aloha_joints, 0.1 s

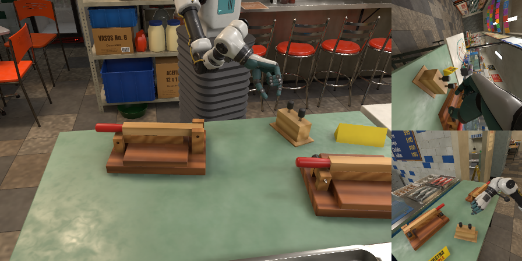R joints 42 1 97 35 -87 -76, 648 -137 994, 64 -2 -77, 18 98 12, 18, tips 15 24 125, 15 70 125, 6 43 74, -10 40 66, -21 39 60. Torso joints 319. Base. Camera 1382 -745 1479, -75 34 -57, 41 91 0
[0.737, 0.009, 1.694, 0.612, -1.527, -1.331, 0.18, 0.015, 0.024, 0.125, 0.015, 0.070, 0.125, 0.006, 0.043, 0.074, -0.010, 0.040, 0.066, -0.021, 0.039, 0.060, 0.319, 0.000, 0.000, 0.000]

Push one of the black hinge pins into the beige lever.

[0.792, -0.073, 1.592, 0.657, -1.595, -1.595, 0.19, 0.014, 0.024, 0.125, 0.015, 0.071, 0.125, 0.006, 0.043, 0.074, -0.010, 0.040, 0.066, -0.021, 0.039, 0.060, 0.319, 0.000, 0.000, 0.000]
